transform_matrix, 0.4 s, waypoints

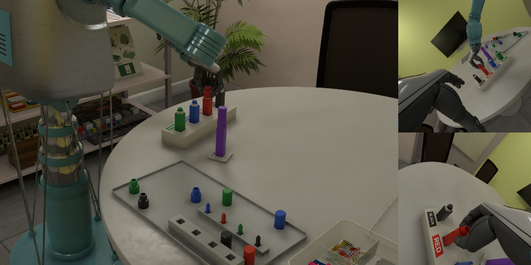R 389 -298 125, 1 1 -100, 69 -72 0, 20, tips 15 29 124, 21 65 125, 4 63 125. L 479 -11 234, 1 -26 -97, -4 97 -26, 96, tips 15 12 123, 21 -106 124, 4 -106 125. Base. Camera -721 -1360 747, 64 63 -45, 71 -70 2
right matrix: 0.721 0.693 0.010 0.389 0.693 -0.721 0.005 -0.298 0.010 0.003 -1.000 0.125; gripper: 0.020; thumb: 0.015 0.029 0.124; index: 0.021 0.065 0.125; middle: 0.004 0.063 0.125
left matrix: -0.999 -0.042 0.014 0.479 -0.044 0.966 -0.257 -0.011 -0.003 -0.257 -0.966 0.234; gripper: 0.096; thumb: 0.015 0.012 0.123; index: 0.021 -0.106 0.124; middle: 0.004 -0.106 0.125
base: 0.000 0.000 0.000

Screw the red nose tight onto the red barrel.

right matrix: 0.865 0.502 0.004 0.389 0.502 -0.865 -0.001 -0.298 0.003 0.002 -1.000 0.125; gripper: 0.005; thumb: 0.016 0.045 0.119; index: 0.020 0.054 0.122; middle: 0.004 0.058 0.123
left matrix: -0.999 -0.041 0.014 0.479 -0.044 0.965 -0.257 -0.011 -0.003 -0.258 -0.966 0.234
